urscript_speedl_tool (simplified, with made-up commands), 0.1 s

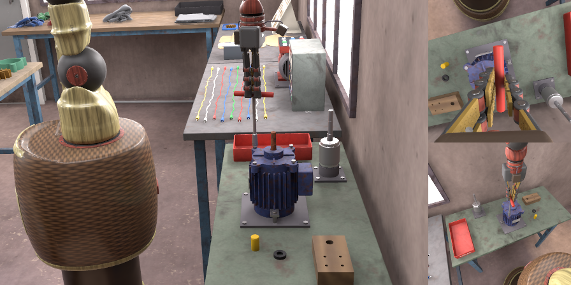R 85 447 1419, 0 100 0, 28 0 96, 13. Base. Camera 796, -2 39 92, 100 5 0

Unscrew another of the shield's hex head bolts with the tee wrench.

speedl(in_tool([0.005, 0.003, 0.000, -0.01, 0.01, 2.02]), a=5)
rq_move(254)
set_base([0.000, 0.000, 0.00])
